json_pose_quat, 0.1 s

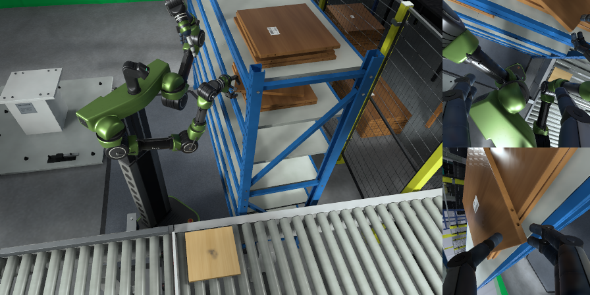R 403 381 790, 16 72 -68, 6 -70 -72, 42, tips 0 -31 145, 12 30 147, -12 25 146. L 132 329 965, 7 10 -99, 88 -47 1, 126, tips 0 75 145, 12 -74 147, -12 -74 147. Camera 1127 -741 1864, -38 52 -76, 81 59 0
{"right": {"position": [0.403, 0.381, 0.790], "rotation": [0.390, -0.917, 0.003, -0.086], "gripper": 0.042, "thumb": [0.000, -0.031, 0.145], "index": [0.012, 0.030, 0.147], "middle": [-0.012, 0.025, 0.146]}, "left": {"position": [0.132, 0.329, 0.965], "rotation": [0.026, -0.854, -0.516, -0.055], "gripper": 0.126, "thumb": [0.000, 0.075, 0.145], "index": [0.012, -0.074, 0.147], "middle": [-0.012, -0.074, 0.147]}}

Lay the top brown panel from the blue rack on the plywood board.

{"right": {"position": [0.383, 0.379, 0.775], "rotation": [0.406, -0.912, 0.036, -0.050], "gripper": 0.044, "thumb": [0.000, -0.032, 0.145], "middle": [-0.012, 0.030, 0.147]}}
